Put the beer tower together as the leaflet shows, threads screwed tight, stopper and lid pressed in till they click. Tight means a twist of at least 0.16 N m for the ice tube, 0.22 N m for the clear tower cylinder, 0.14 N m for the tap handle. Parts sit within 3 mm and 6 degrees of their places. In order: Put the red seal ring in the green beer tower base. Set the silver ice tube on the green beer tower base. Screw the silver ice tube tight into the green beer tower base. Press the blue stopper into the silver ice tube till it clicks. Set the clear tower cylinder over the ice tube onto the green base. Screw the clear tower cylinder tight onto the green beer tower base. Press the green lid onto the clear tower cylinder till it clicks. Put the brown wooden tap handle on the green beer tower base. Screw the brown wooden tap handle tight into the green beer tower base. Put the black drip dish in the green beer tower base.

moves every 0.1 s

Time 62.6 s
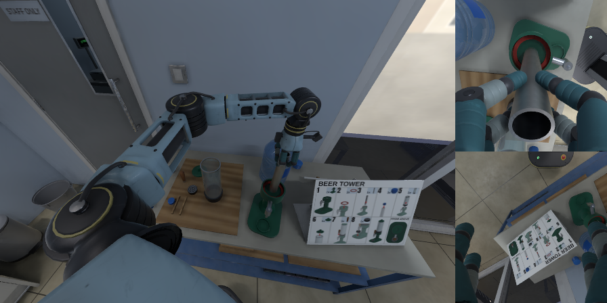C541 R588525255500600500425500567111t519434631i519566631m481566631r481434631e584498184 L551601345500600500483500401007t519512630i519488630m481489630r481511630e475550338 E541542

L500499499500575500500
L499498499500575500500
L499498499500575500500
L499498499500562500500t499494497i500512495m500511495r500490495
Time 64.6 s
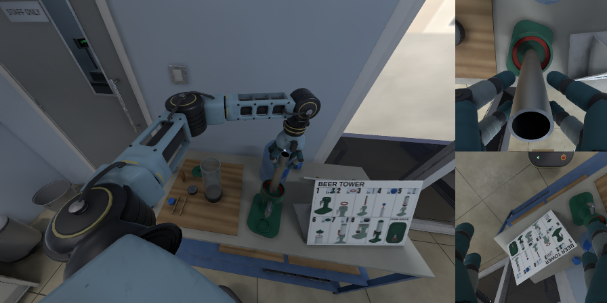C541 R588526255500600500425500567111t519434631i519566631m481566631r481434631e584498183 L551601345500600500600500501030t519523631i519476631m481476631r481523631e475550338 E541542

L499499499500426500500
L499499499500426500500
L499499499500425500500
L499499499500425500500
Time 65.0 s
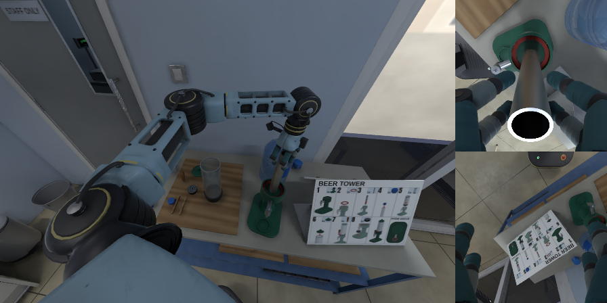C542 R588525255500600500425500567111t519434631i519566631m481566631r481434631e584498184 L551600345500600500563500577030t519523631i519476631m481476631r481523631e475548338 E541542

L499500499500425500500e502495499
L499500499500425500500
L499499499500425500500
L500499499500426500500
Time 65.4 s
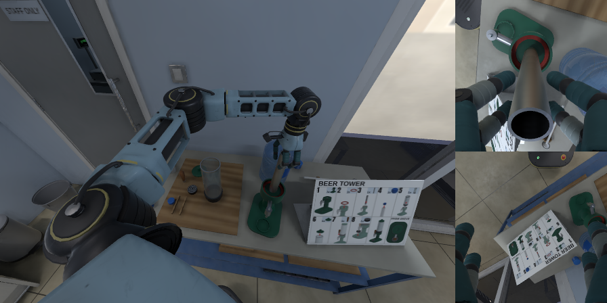C542 R588525255500600500425500567111t519434631i519566631m481566631r481434631e584498184 L551600345500600500480500598030t519523631i519476631m481476631r481523631e475547338 E541542

L500499499500426500500
L499500499500426500500t500499500i500502500m500502500r500498500
L499499499500425500500t500495499i500508498m500508498r500492498
L499499499500438500500t500490500i500510500m500510500r500490500
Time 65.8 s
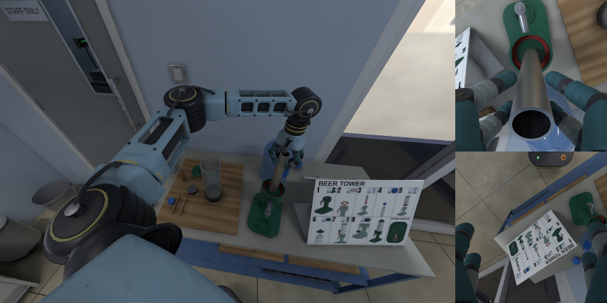C542 R588525255500600500425500567111t519434631i519566631m481566631r481434631e584498184 L551600345500600500412500548024t519521631i519480630m481480630r481520630e475546338 E541542

L499499499500461500500t500489500i500511500m500511500r500489500
Lt500499500i500501500m500501500r500499500
Lt500497498i500506498m500506498r500494498
Lt500493496i500511495m500511495r500489495
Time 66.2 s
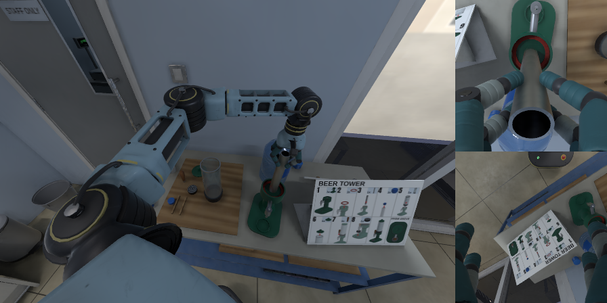C542 R588525255500600500425500567111t519434631i519566631m481566631r481434631e584498184 L551600345499600500404499526014t519516631i519485630m481485630r481514630e475546338 E541542

Lt500494498i500508497m500509497r500492497
Lm500507498
Lm500505498
L499499499500504500500
L499499499500524500500
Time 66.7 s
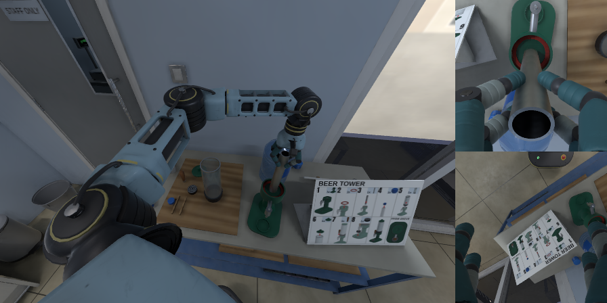C542 R588525255500600500425500567111t519434631i519566631m481566631r481434631e584498184 L551600345499600500404499529011t519514630i519487630m481488630r481512630e475546338 E541542

L499499499500548500500
L499499499500566500500e502501500
L499499499500573500500t500495498i500509496m500507497r500493497
L499499499500574500500t500494498i500511496m500508497r500491497
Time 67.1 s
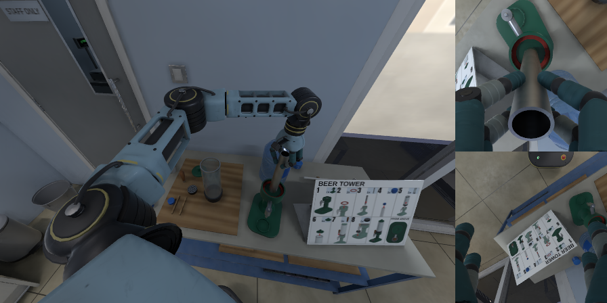C542 R588525255500600500425500567111t519434631i519566631m481566631r481434631e584498184 L551601345500600500440500580011t519514630i519487630m481488629r481512629e475546338 E541542

L499499499500575500500t500493497i500512495m500510496r500490496
L499499499500575500500
L499499499500575500500
L499499499500575500500r500490495
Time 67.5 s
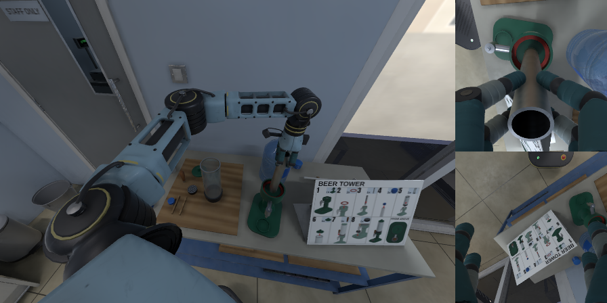C542 R588525255500600500425500567111t519434631i519566631m481566631r481434631e584498184 L551601345500600500523500597009t519513629i519487630m481488629r481511629e475548338 E541542

L499499499500575500500
L499499500500575500500t499495498e500499499
L499499500500575499500
L499499500500575499500
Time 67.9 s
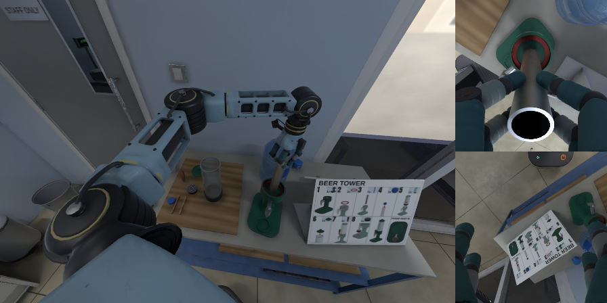C541 R588524255500600500425500567111t519434631i519566631m481566631r481434631e584498184 L551600345500600500594500534009t519512629i519487630m481488629r481511629e475547338 E541542

L499499500500575499500
L499499500500575500500
L499499500500575500500
L499499500500575500500
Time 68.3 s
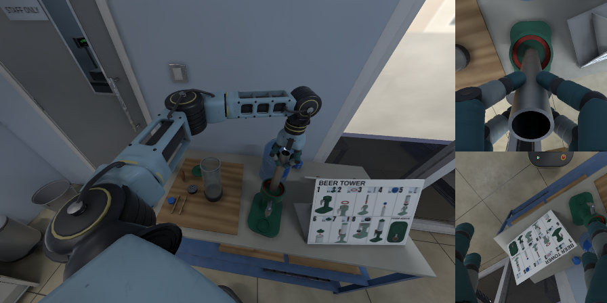C541 R588524255500600500425500567111t519434631i519566631m481566631r481434631e584498184 L551600345500600500586500449008t519512629i519487630m481488629r481511629e475548338 E541542

L499499500500575499500
L499499500500575499500
L500499500500574499500e501499500
L500499499500574500500
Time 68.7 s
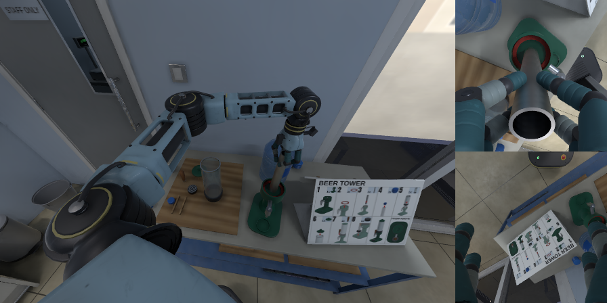C542 R588525255500600500425500567111t519434631i519566631m481566631r481434631e584498184 L551601345500600500516500401008t519513629i519488629m481489629r481512629e475550338 E541542

L500499499500575500500
L500499499500575500500
L500498499500575500500
L499498499500575500500
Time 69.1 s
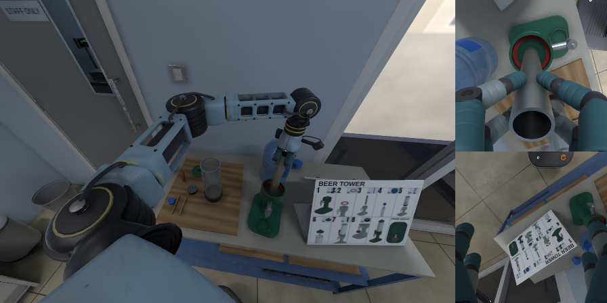C542 R588525255500600500425500567111t519434631i519566631m481566631r481434631e584498184 L551601345500600500434500425008t519513629i519488629m481489629r481512629e475550338 E541542

L499498499500571500500m500509496r500490496
L499498499500550500500t499498500i500506498m500504498r500495498
L499498499500523500500t499505501i500496500m500495500r500504500
L499499499500485500500t499510502i500490502m500489502r500511502
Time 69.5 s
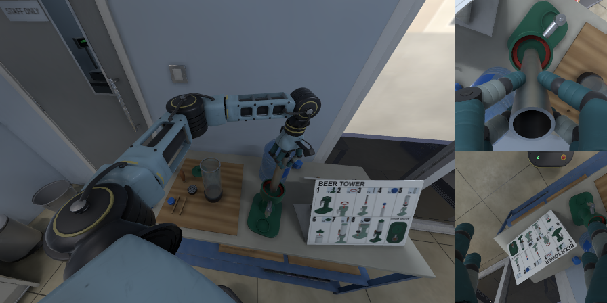C542 R588525255500600500425500567111t519434631i519566631m481566631r481434631e584498183 L551601345500600500405500468013t519515630i519486630m481487629r481514629e475551338 E541542

L499499499500455500500t500510502i500489502m500488502r500511502
L499499499500436500500t500508501i500489501m500489502r500511502e500496499
L499500499500430500500t500503500i500495500m500495500r500505500
L499499499500428500500i500499500m500499500r500501500
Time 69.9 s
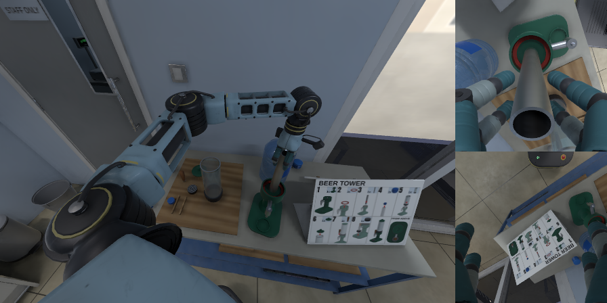C542 R588524255500600500425500567111t519434631i519566631m481566631r481434631e584498184 L551600345500600500449500414032t519524631i519476631m481476631r481524631e475549338 E541542

L499499499500428500500t500499500
L499499499500428500500
L499500499500428500500
L499500499500427500500
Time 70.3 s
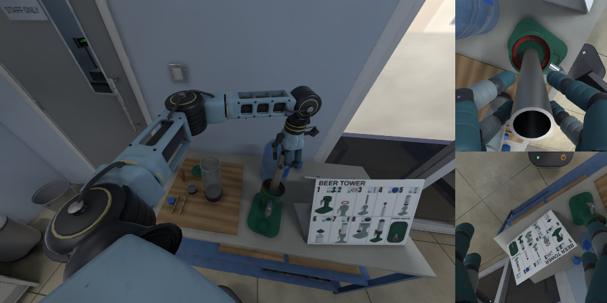C542 R588524255500600500425500567111t519434631i519566631m481566631r481434631e583498184 L551600345500600499531499405030t519523631i519477631m481477631r481523631e475549338 E541542

L499500499501427500500
L499499499501427500500
L499499499501428500500t500499500i500501500
L499499499500428500500t500496499i500506499m500506499r500494499e502497500
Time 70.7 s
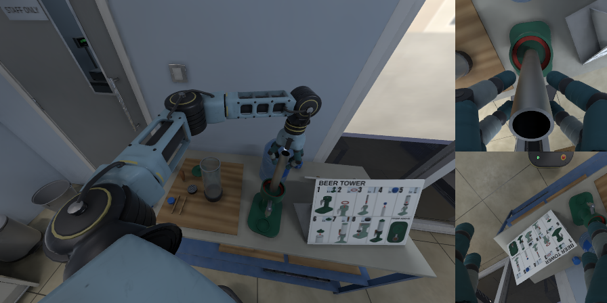C542 R588524255500600500425500567111t519434631i519566631m481566631r481434631e583498184 L551600345500600500592500461029t519523631i519477631m481477631r481523631e475549338 E541542

L499499499500432500500t500495500i500505500m500505500r500495500
L499499499500451500500t500488500i500512500m500512500r500488500
L499500499500474500500t500498499i500503499m500502499r500497499
Lt500494498i500510497m500509497r500491497
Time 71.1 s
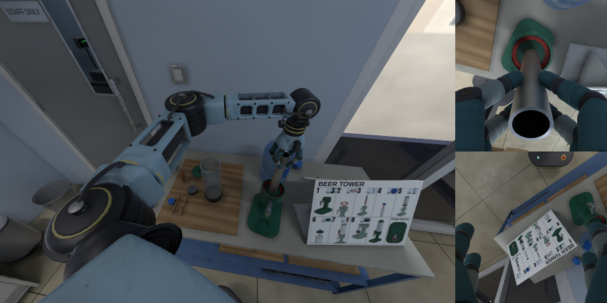C541 R588526255500600500425500567111t519434631i519566631m481566631r481434631e584498184 L551601345500600500599500514014t519515631i519485631m481484631r481515631e475549338 E541542

L499500499500502500500t500498500i500502500m500502500r500498500
L499500499500520500500t500494499i500507498m500507498r500493498
L499500499500540500500t500492498i500512496m500512496r500488496
L499501499500555500500m500511496
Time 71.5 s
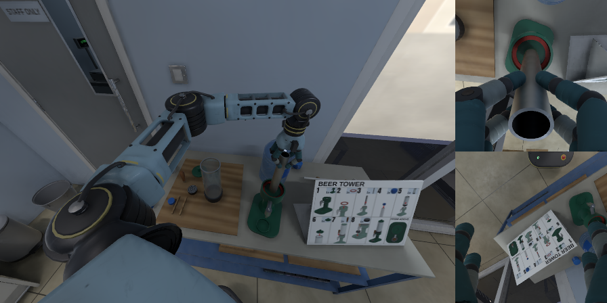C541 R588526255500600500425500567111t519434631i519566631m481566631r481434631e584498184 L551601345500600500600500495009t519512630i519487630m481487630r481514631e475550338 E541542

L499501499500561500500i500512495m500511496r500487495
L499501499500563499500t499493497i500513494m500511495r500486494
L499501499500563499500t499492497i500514494m500512495r500485494
L499501499500563500500e500498499
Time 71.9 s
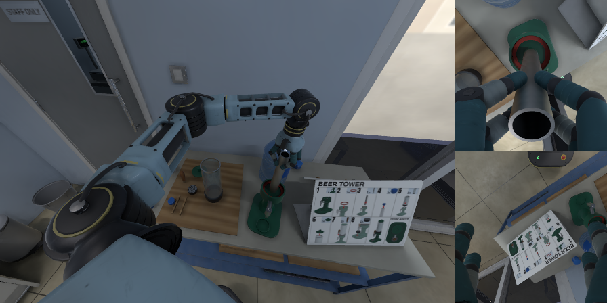C541 R588526255500600500425500567111t519434631i519566631m481566631r481434631e584498184 L551602345500600500564500424006t519510630i519488630m481489629r481512630e475551338 E541542

L499502499500559500500t499493497
L499501500500542500500i500514494
L499501500500523500500
hold
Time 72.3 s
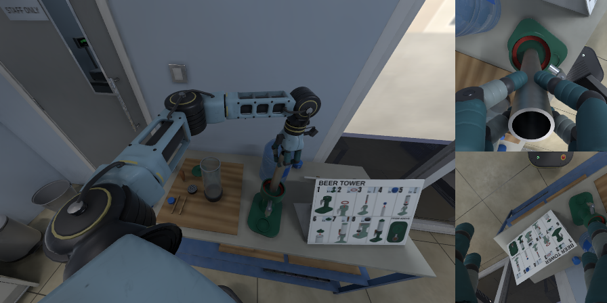C541 R588524255500600500425500567111t519434631i519566631m481566631r481434631e584498184 L551600345500600500523500403005t519510630i519489630m481489629r481512630e475549338 E541542

hold
hold
hold
L499501499500506500500t499487494i500523488m500521490r500478488
L499501499500513500500t499480489i500532479m500530481r500468479
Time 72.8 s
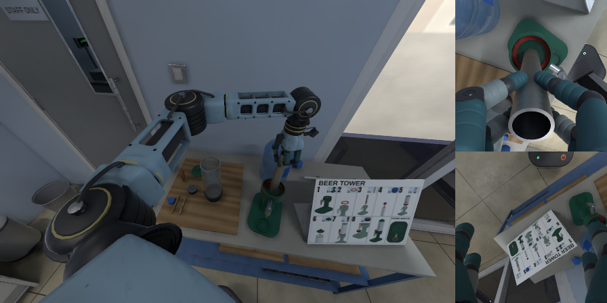C541 R588524255500600500425500567111t519434631i519566631m481566631r481434631e584498184 L551600345500600500519500402004t519510629i519489630m481490629r481511630e475549338 E541542

L499501499500519500500m500530481
L499501499500521500500i500531479
L500501499500521500500i500530480m500528482r500470480
L500501499500521500500
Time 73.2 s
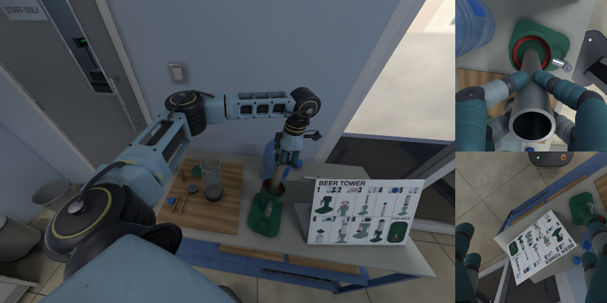C542 R588524255500600500425500567111t519434631i519566631m481566631r481434631e584498184 L551601345500600500498500400002t520508629i519490629m481492629r481510629e475549338 E541542

L500500499500521500500
L500500499500521500500
L500500499500521500500
L500500499500522500500i500530481m500526483r500471481
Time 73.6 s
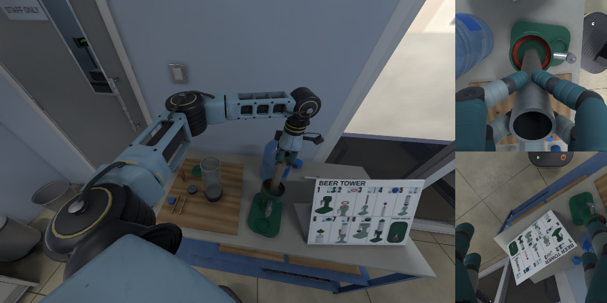C542 R588524255500600500425500567111t519434631i519566631m481566631r481434631e584498184 L551601345500600500471500404001t521508628i519490629m481493628r481510629e475549338 E541542

L500500499500522500500
L500500498500521500500t498484491i500529482m500525484r500471482
L499500498500517500500
L499500498500513500500t497485492i500528483m500523485r500472483
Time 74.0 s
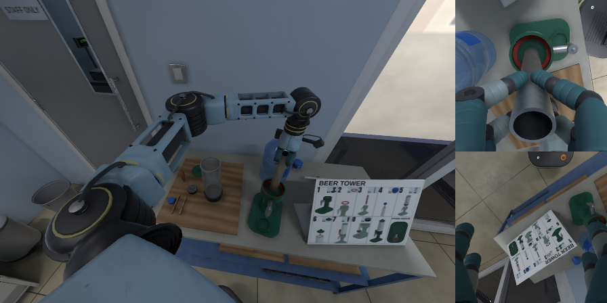C542 R588524255500600500425500567111t519434631i519566631m481566631r481434631e584498184 L551601345500600500450500413001t521507628i519489630m481494628r481510629e475550338 E541542

L500499499500498500500
Lm500522486
Lr500473484
hold
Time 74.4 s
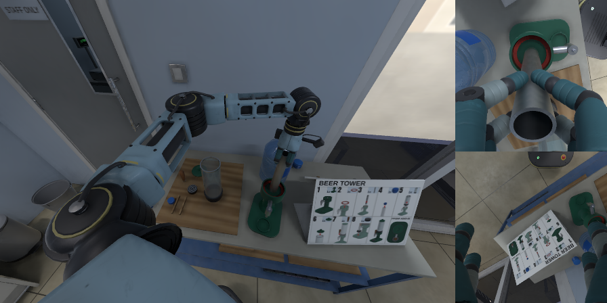C542 R588524255500600500425500567111t519434631i519566631m481566631r481434631e584498184 L551601345500600500453500412001t521507628i519490630m481494628r481510629e475550338 E541542

hold
Lt498485492i500527484
L500495498t498492496i500519490m500514492r500481490
L500481498t498505500i500502498m500497499r500498498
L499463499500499500500t498514502i500489501m500485502r500511501
L497439499501498500500t498516502i500487501m500483502r500513501
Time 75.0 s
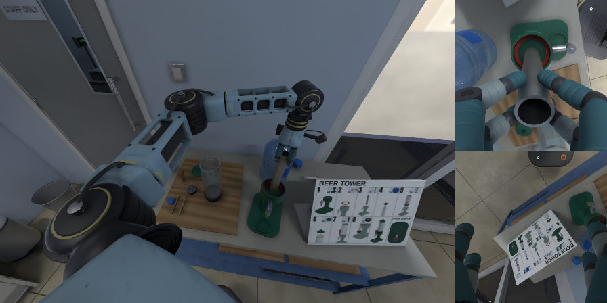C542 R588524255500600500425500567111t519434631i519566631m481566631r481434631e583498183 L551597345500600499453499412010t520514630i519488630m481489629r481515630e475548337 E541542

L490428498501495500500t498513502i500486502m500484503r500512501
L475435498500487500500i500493501m500492502r500507501
L458450501500477500500t499506500i500493500m500493500r500507500
L440474503499466501500t500505500i500494500m500494500r500506500
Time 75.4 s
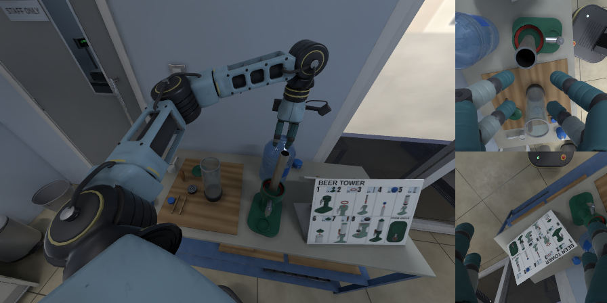C541 R588524255500600500425500567111t519434631i519566631m481566631r481434631e583498184 L545575346501600500465501406035t519527631i519475631m481475631r481525631e470540338 E541542

L427494504499459501500
L419510504499456501500
L417518503499455501500e422514492
L419524502499455501500
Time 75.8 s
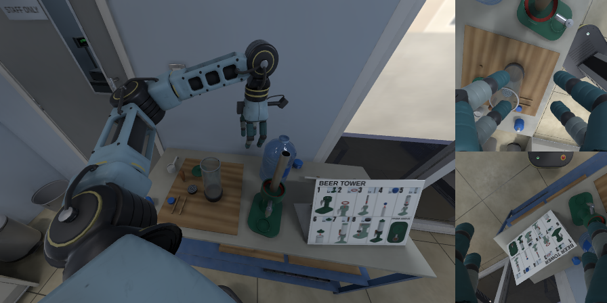C542 R588524255500600500425500567111t519434631i519566631m481566631r481434631e584498184 L517576347501600501519500402043t519530631i519471631m481470631r481530631e447543338 E541542

L421528501499455502500
L424533501499456502500
L425536502499457502500
L427540502499459501500
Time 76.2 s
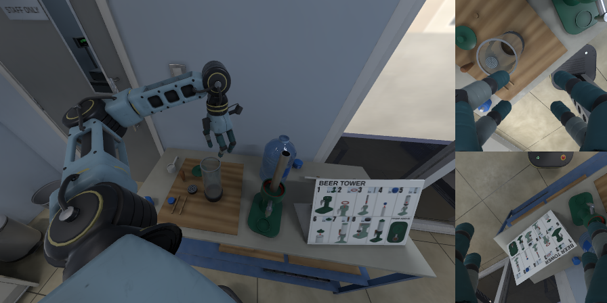C542 R588524255500600500425500567111t519434631i519566631m481566631r481434631e584498184 L491587349501600500565500424044t519530631i519470631m481470631r481530631e423550329 E541542

L428543502499460501500
L431547501499461501500
L434550501499462501500
L437552501500464501500e466512450
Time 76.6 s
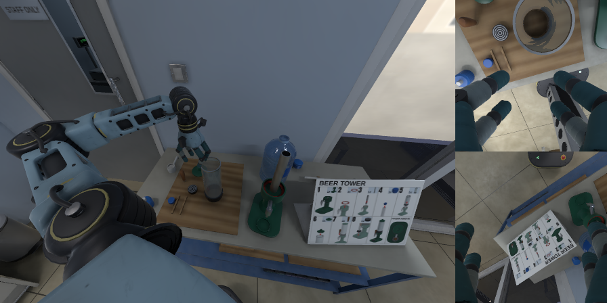C541 R588524255500600500425500567111t519434631i519566631m481566631r481434631e584498184 L468604350501600499592499460044t519530631i519470631m481470631r481530631e405557313 E541542

L439555501500466501500e473509454
L442557502500467501500e478508457
L443559502500468501500e483504463
L445560502501469501500e488502470
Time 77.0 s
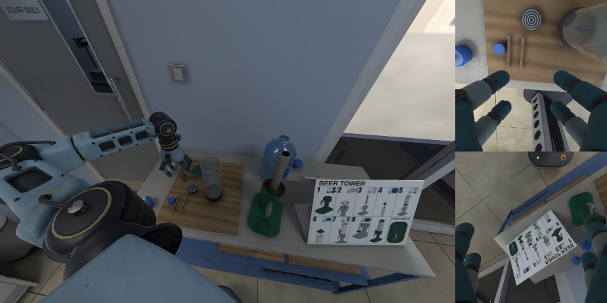C541 R588524255500600500425500567111t519434631i519566631m481566631r481434631e584498184 L451621351501600499600499494044t519530631i519470631m481470631r481530631e397560298 E541542

L447562501501471501500e492502478
L453566501501474501500e497501491
L459569501501477501500e501502502
L469573500501482501500e505504513
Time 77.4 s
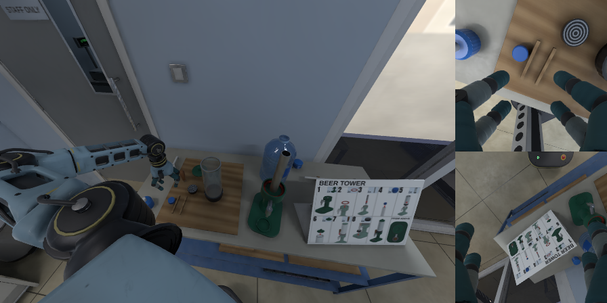C541 R588524255500600500425500567111t519434631i519566631m481566631r481434631e584498185 L433646353500600499596500529044t519530631i519470631m481470631r481530631e395560294 E541542

L477573500501487501500e511499528
L486564500e516495537
L492550499e518492538
L498530499502499500500
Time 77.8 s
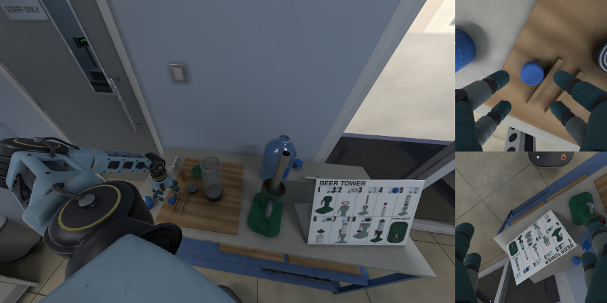C542 R588524255500600500425500567111t519434631i519566631m481566631r481434631e584498184 L428667352500600499593501537044t519530631i519470631m481470631r481530631e400559304 E541542

hold
L501503499501500500500
hold
hold
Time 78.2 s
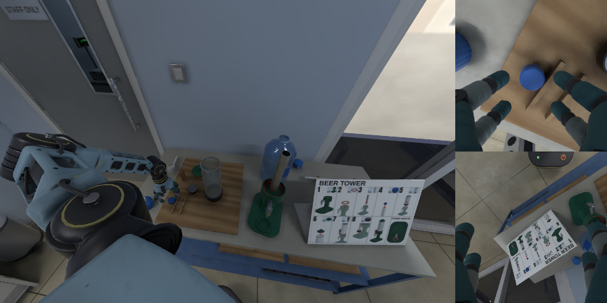C541 R588524255500600500425500567111t519434631i519566631m481566631r481434631e584498184 L428669353500600500593500537044t519530631i519470631m481470631r481530631e402559308 E541542

hold
hold
hold
L501499498
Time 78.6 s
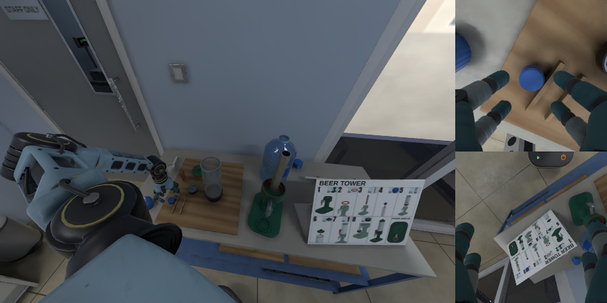C542 R588524255500600500425500567111t519434631i519566631m481566631r481434631e584498184 L428670353500600500593500537044t519530631i519470631m481470631r481530631e402559308 E541542

hold
hold
L501500499
hold
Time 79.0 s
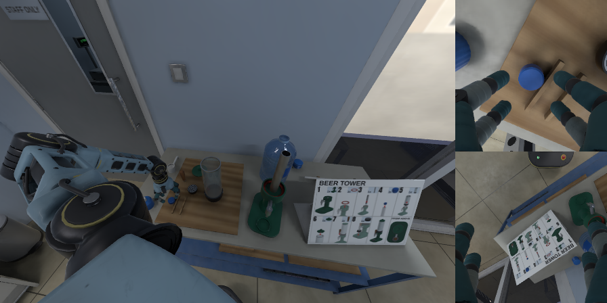C541 R588524255500600500425500567111t519434631i519566631m481566631r481434631e584498185 L429670353500600500593500537044t519530631i519470631m481470631r481530631e402559308 E541542

hold
hold
L500507498t500494500i500505500m500505500r500495500
L499516498
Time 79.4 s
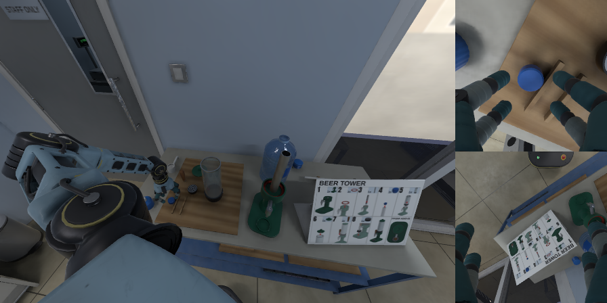C541 R588524255500600500425500567111t519434631i519566631m481566631r481434631e584498184 L429671353500600500593500537039t519528631i519472631m481472631r481528631e402559308 E541542

L499522499i500505500m500505500r500495500e514501521
L500522499t500495500i500505500m500506500r500495500e516502522
L500518499t500498499i500502499m500503499r500498499e514502518
L500513498t500494498i500508498m500508498r500493498
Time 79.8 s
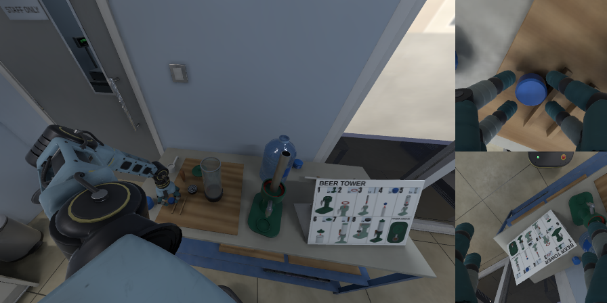C542 R588524255500600500425500567111t519434631i519566631m481566631r481434631e584498184 L428679352500600499593500537029t519522631i519477631m481477631r481524631e407560315 E541542

L500507499t500490500i500510500m500510500r500490500
L500503498501499500500t500489501i500511501m500511501r500490501
Li500509501m500509501r500491501
L498503498500500501500t500501500i500504500m500499500r500491501
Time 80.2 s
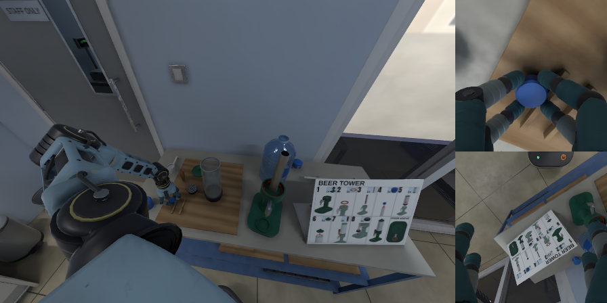C541 R588525255500600500425500567111t519434631i519566631m481566631r481434631e584498185 L429679353501600500592499538012t519514632i519486632m481486632r481518631e407560317 E541542

L497501498t500496498i500504498m500505498r500496499
L497499498t500491495i500510495m500511494r500491496
L497495498t500487494i500514493m500517492r500486493
L498490499t499490496m500516493
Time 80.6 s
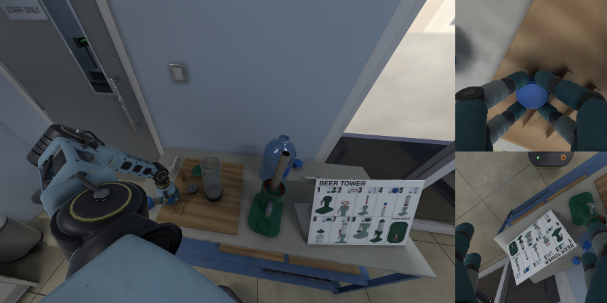C542 R588524255500600500425500567111t519434631i519566631m481566631r481434631e584498184 L428678352500600500593500537003t519510629i519491629m481488630r481514629e408560315 E541542

L500485499i500510495r500489495
L501484499i500507497e493493494
L501488499r500489496
Li500509496
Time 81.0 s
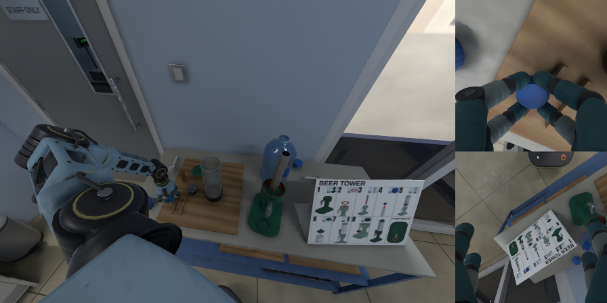C541 R588524255500600500425500567111t519434631i519566631m481566631r481434631e584498184 L428674353500600500593500537003t520510629i519491629m481488630r481515629e405558313 E541542

hold
hold
hold
hold
